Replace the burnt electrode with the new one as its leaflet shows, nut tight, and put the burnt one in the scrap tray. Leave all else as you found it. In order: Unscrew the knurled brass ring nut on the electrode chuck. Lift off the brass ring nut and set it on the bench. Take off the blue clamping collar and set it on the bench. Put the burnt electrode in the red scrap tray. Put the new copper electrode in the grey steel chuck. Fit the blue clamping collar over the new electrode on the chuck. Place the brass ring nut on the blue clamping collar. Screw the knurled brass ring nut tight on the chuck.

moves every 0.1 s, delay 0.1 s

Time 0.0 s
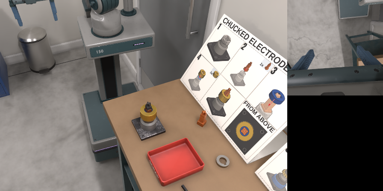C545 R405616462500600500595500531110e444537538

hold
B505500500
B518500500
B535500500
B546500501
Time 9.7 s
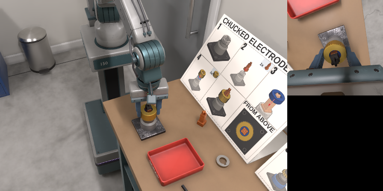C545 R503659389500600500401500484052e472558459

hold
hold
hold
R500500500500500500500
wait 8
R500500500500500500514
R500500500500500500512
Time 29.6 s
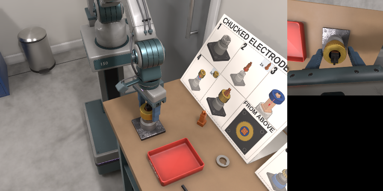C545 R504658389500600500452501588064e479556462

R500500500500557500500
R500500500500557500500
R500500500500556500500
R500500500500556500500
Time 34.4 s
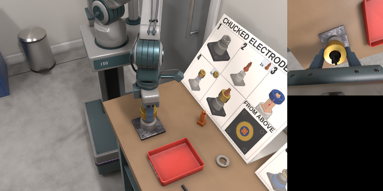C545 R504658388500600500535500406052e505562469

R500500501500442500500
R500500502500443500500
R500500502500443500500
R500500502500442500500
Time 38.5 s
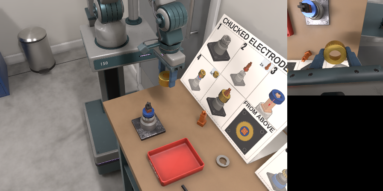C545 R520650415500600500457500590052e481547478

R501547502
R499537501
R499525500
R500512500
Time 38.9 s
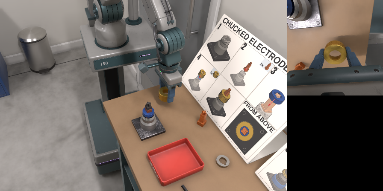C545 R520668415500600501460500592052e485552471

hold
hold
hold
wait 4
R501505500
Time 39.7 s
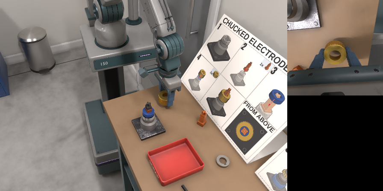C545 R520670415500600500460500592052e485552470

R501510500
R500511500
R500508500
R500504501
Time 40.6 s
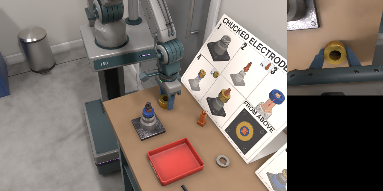C545 R520675415500600500460500592052e486554468

R500501500
hold
hold
R500499500
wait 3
R500500500500500500523
hold
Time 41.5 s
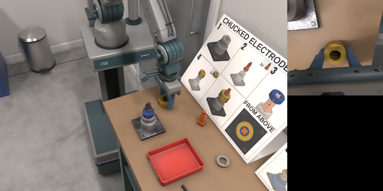C545 R520675415500600500460500592061e486554468

hold
hold
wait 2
R500492500
R499483500499500500487
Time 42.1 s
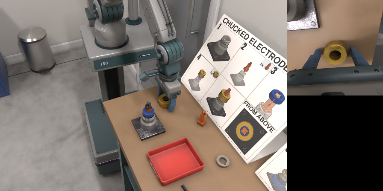C545 R521674415500600500460500592075e486554468

R499469500
R500459500
R500452499
R499452497
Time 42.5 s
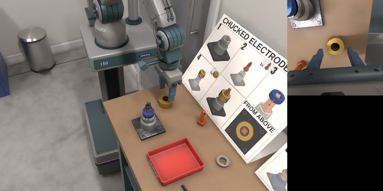C545 R520661415500600499460501592062e483550474

R494455489
R488462479
R481475469
R477488462
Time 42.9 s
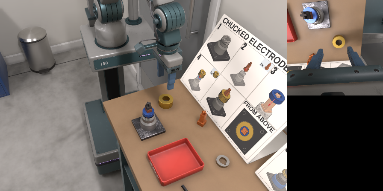C545 R516642408501600499460501592062e478546479

R474496458
R475501459500499501500
R480513468
R487525479500500500500
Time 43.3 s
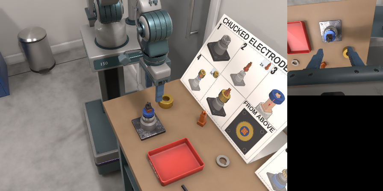C545 R506641393500600500459500591062e477550471

R494527490
R498522497
R500512500
hold
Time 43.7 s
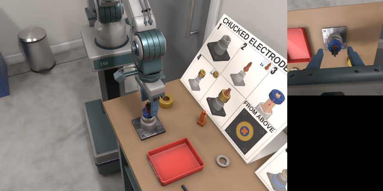C545 R504652389500600500460500592062e477555464

hold
hold
R499504500
R498509500
R498511499
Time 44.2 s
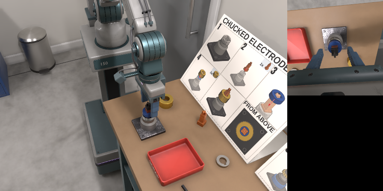C545 R504653389500600500460500592062e477555463

R499510499
R500506500
hold
hold
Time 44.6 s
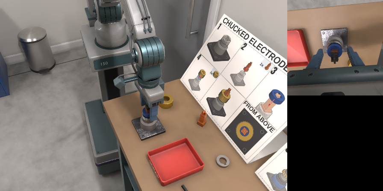C545 R503656389500600500460500592062e477556462

R500500500500500500460
hold
hold
hold
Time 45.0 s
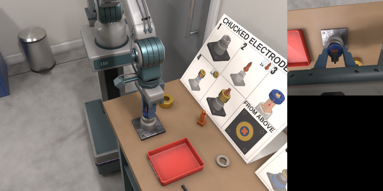C545 R504656389500600500460500592037e477556462

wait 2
R500492500
R500483500
R500470500
R499462502
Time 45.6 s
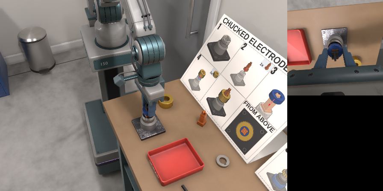C545 R504652389500600500460500592037e476554464

R495463515
R490473531
R487486543
R485497548
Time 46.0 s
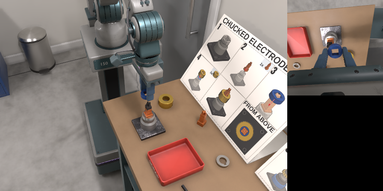C545 R501638397500600499460501592037e473546477

R485511547
R486522543
R491535530501501500500
R495545517
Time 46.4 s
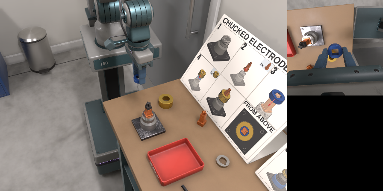C545 R495645416500600500460501592037e470542487

R498551507
R499549502
R500538501e511511478
R500526500e509508485
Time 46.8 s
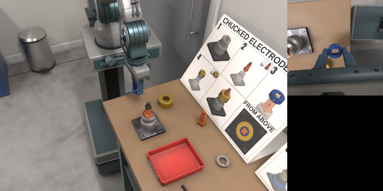C545 R494665419500600501461500592037e473546477

R500513500
R499504500
hold
hold
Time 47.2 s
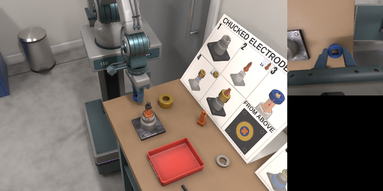C545 R494671419500600500460500592037e474547475

R500505500
R500510500
R500511500
R500509500
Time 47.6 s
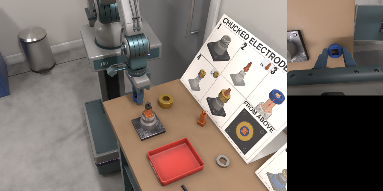C545 R494673419500600500460500592037e474548474

hold
R500501500
hold
hold
R500501500
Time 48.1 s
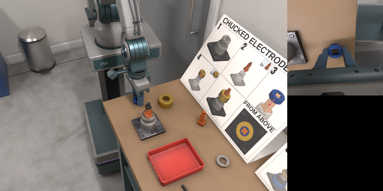C545 R494675419500600500460500592037e475549472

hold
R500501500
hold
hold
R500501500500500500522
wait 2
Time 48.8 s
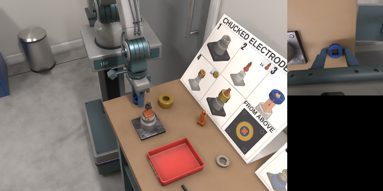C545 R494675419500600500460500592059e475549472

hold
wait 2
R500490500500500500485
R500477500
R500462500
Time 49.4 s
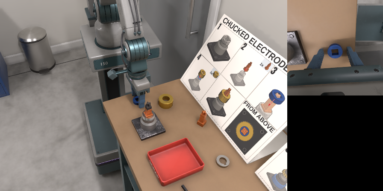C545 R494673418500600500460500592044e474548475

R500452499
R501447496
R503448490
R508457476
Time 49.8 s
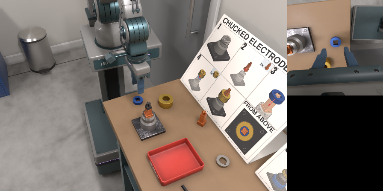C545 R495652418500600500461500592044e470542486

R512469462
R515484452
R516496449500499500500
R515509454
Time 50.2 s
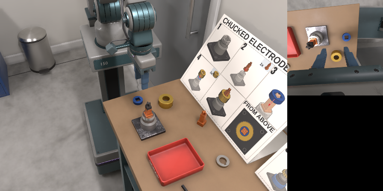C545 R500641401500600500460500592044e474547475

R512518463
R507523479
R502523492
R499514500
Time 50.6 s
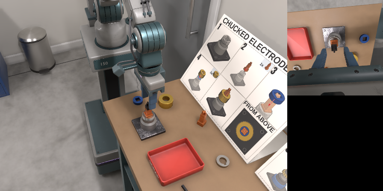C545 R504648388500600500460500592044e477554464

R499505501
hold
R500500500
R500501500
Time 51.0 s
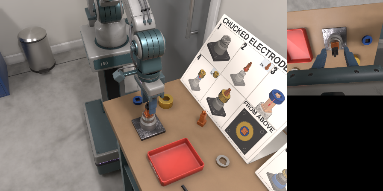C545 R504650389500600500460500592044e477555464

R500505500
R500509500
R500511500
R500510500
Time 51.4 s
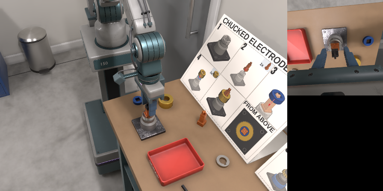C545 R504654389500600500460500592044e477555463

R500506500
hold
hold
R500500500500500500463
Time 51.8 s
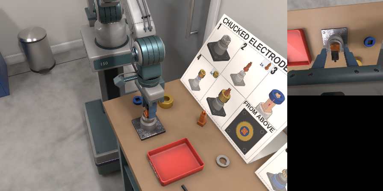C545 R504655388500600500460500592044e477556462

hold
hold
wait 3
R500492500
R500483498
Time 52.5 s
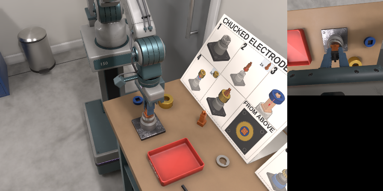C545 R504655388500600500460500592016e477556462

R505475490
R512475480
R520484467
R525495457
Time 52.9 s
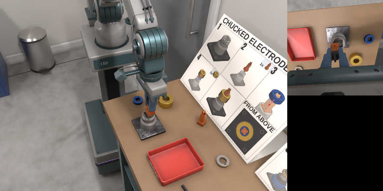C545 R507646383500600500460500592016e479559459

R528502451
R528506452
R524518460
R518530469
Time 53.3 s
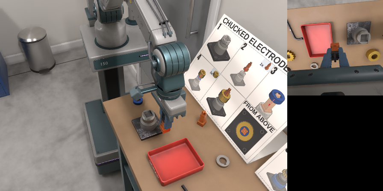C545 R518647363500600500460500592016e487579443

R511533481
R504526491
R500513498
hold
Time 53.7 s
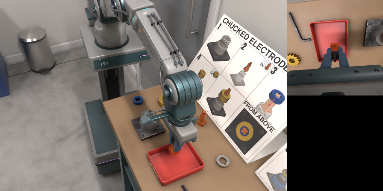C545 R522659356500600500460500591016e490589437

hold
hold
R500507500
R500515500
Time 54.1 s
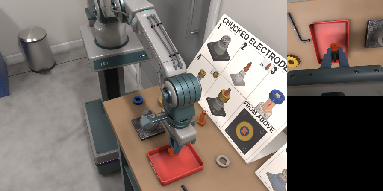C545 R522660356500600500460500591016e490589437

R500519500
R499516501
R499512501
R500509500
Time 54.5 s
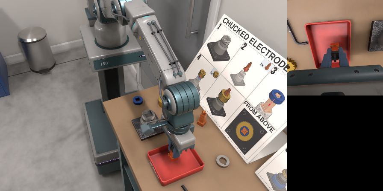C545 R522667356500600500460500591016e490590437

hold
hold
R500502500500500500522
hold
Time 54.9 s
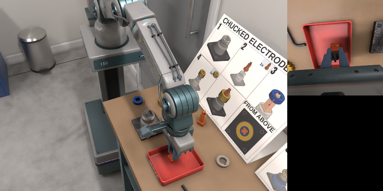C545 R522669356500600500460500591016e490591436

hold
hold
hold
hold
R500490500
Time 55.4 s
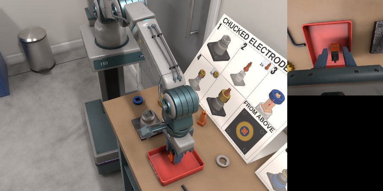C545 R522669356500600500460500591038e490591436

R500479500500500500506
R500465501
R503459504500499500500
R513468517500494500500
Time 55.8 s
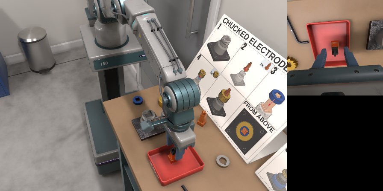C545 R522659357500600500460500591044e490587438

R524485531500489500500e510472521
R531495540500486500500
R533498542500485500500
R532499541500485500500
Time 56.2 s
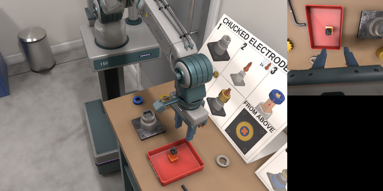C545 R533652370500600499445501584044e493575448

R532500541500485500500
R532500541500486500500
R529501538501487500500
R521506527501490500500
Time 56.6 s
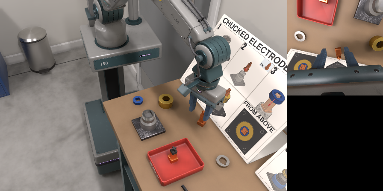C545 R544652385500600499431501572044e496569455

R512510515500494500500
R505508507
hold
hold
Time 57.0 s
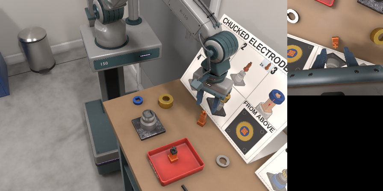C545 R551656393500600499424500565044e498568457

hold
R498508498500501500500
R497517497500502500500
R497524497
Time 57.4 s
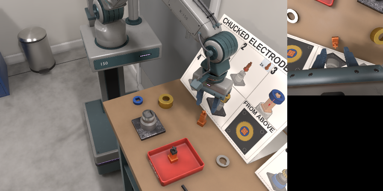C545 R550658392500600499424500565044e498569456

R499525499
R499523500
R500520500
R500512500
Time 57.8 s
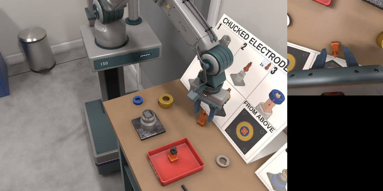C545 R550668392500600500425500566044e500572454

hold
hold
R500499500500500500463
hold
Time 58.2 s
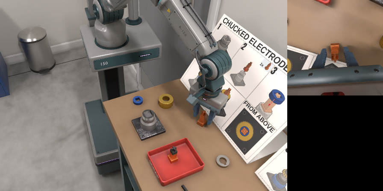C545 R550670392500600499425500566044e500573453

hold
hold
hold
hold
R499491500
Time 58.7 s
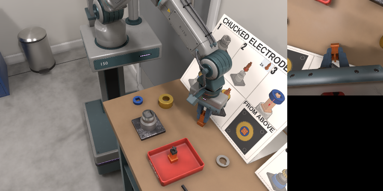C545 R550670392500600499425500566016e500573454

R499479500
R496464500500501500500
R491455499500503500500
R478457498500506500500
